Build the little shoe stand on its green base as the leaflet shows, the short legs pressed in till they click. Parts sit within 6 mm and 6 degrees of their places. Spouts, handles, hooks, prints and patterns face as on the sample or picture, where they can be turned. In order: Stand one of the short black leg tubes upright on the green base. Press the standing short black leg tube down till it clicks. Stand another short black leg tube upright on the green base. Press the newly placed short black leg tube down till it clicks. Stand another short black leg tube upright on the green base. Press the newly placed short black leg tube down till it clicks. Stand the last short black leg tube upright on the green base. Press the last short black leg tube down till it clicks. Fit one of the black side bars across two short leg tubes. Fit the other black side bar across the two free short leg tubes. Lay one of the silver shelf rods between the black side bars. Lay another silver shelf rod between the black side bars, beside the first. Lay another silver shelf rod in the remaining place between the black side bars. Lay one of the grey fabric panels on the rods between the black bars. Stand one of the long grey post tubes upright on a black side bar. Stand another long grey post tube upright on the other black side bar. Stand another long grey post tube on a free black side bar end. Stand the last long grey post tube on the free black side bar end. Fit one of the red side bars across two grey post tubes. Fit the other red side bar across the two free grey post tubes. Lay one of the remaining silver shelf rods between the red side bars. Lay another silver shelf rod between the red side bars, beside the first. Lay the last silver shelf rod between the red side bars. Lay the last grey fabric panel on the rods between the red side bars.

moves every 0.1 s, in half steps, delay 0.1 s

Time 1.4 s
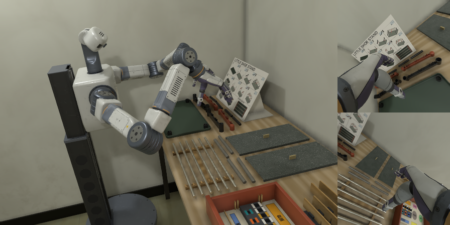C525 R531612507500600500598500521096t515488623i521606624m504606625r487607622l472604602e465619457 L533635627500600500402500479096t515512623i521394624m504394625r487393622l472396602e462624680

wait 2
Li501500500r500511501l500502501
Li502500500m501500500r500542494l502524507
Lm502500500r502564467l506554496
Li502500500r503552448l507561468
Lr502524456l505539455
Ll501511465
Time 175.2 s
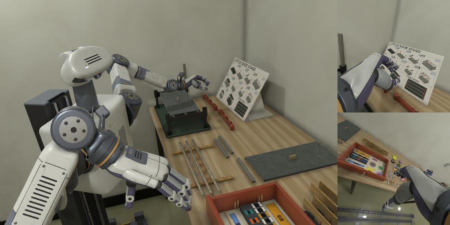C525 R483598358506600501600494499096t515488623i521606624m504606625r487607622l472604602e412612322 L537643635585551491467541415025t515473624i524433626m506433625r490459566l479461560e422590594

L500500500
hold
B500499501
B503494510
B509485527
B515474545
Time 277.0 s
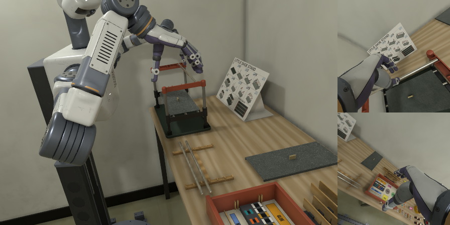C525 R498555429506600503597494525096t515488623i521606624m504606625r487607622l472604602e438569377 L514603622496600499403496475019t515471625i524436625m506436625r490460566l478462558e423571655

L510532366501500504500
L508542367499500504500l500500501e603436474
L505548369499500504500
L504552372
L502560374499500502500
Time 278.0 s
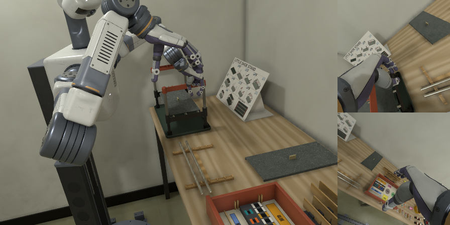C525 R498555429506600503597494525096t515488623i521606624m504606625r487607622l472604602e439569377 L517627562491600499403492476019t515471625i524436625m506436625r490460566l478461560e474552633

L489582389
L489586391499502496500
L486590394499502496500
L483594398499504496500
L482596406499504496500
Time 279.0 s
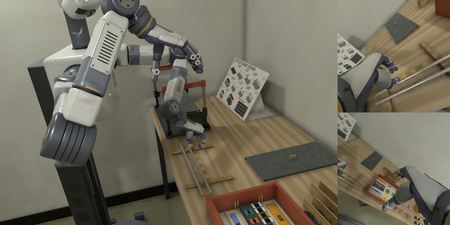C525 R498555429505600503597494525096t515488623i521606624m504606625r487607622l472604602e439569377 L511671514498600500402498480020t515471625i524436625m506436625r490460566l478461560e502583581

L496534493
hold
hold
hold
L501512498501500498500
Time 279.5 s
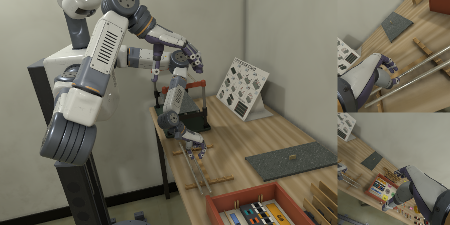C525 R498555429506600503597494525096t515488623i521606624m504606625r487607622l472604602e439569377 L510679511500600500402500481020t515471625i524436625m506436625r490460566l478461560e501589576

L503526497
L501536498
L500534500
L499526502
L500518500500498500500
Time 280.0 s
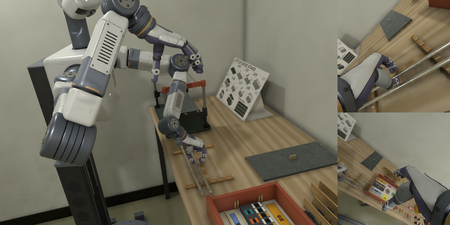C525 R498555429506600503597494525096t515488623i521606624m504606625r487607622l472604602e439569377 L510686511500600500402500481020t515471625i524436625m506436625r490460566l478461560e500593575

hold
hold
L500500500
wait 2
Lt500494500i500504500m500505500
hold
Lt500494500i500504500m500505500
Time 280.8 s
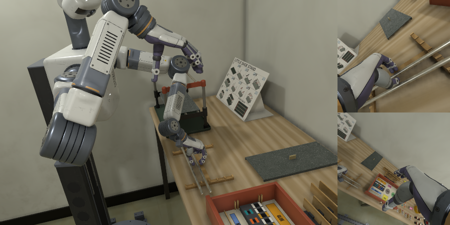C525 R498555429506600503597494525096t515488623i521606624m504606625r487607622l472604602e439569377 L510687511500600500402501481018t515470625i524437625m506437625r490460566l478461560e500595574

Lt500494500i500504500m500505500
Lt500499500i500504500m501500500
Li500503500
Lt501493498i499501500m500503499r500500499
Lt501488496i499502498m499505498r500500497l501499498
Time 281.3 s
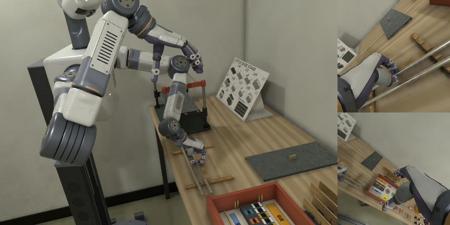C525 R498555429506600503597494525096t515488623i521606624m504606625r487607622l472604602e439569377 L510687511500600500402501481010t515466625i524442626m507441626r490460566l478461560e500595574

Lt501485495i499504498m499506497
Lt501487496i499505498r500500497l501499497
L500494500i499507498m500506497r500500497
L500482500r500500497l500500498
L500466500i499506498r500500497l500500498
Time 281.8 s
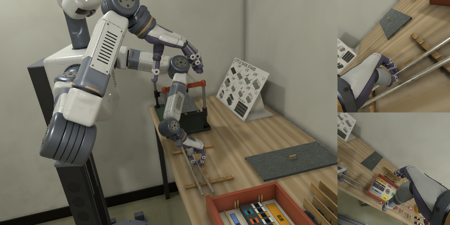C525 R498555429506600503597494525096t515488623i521606624m504606625r487607622l472604602e439569377 L510687511500600500402500481007t515464624i524441625m507441625r490460562l479460556e500594574

L502450501501500502500
L501432502m499506498r500500497l500499498
L503414505503502505500
L501402511505502505500r500499497l500499498
L503390519506502508500
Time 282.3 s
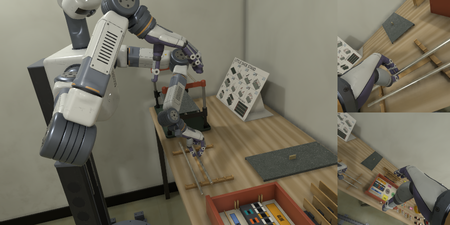C525 R498555429506600503597494525096t515488623i521606624m504606625r487607622l472604602e439569377 L510674511499600501402499481007t515464625i523441625m506441625r490460559l478459554e502586577

L505386528508502508500l500499498
L504386536508502508500r500499499
L504390545508502508500
L504394553506502508500
L505400564506502508500r499498499
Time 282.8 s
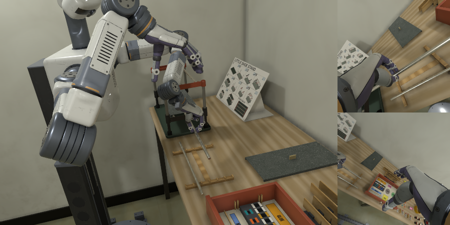C525 R498555429506600503597494525096t515488623i521606624m504606625r487607622l472604602e439569377 L511646519492599507402494482007t515464625i523441625m506441625r490458556l478458551e502566588

L503406573508502508500
L501412579506502508500
L499416585506500508500e448442590
L497424593504500507500
L496432596505500505500
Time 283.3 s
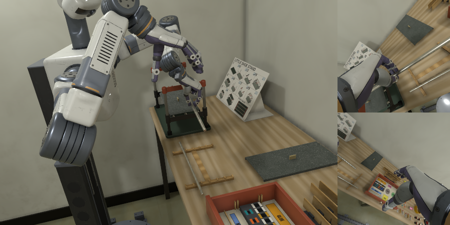C525 R498555429506600503597494525096t515488623i521606624m504606625r487607622l472604602e438569377 L511621540486598512402488483007t515464625i523441625m506441625r490457556l478458551e489547613

L495438602503500505500
L492444606503500505500
L491448609t500489496
L488454611
L488460613500500500500e389524588
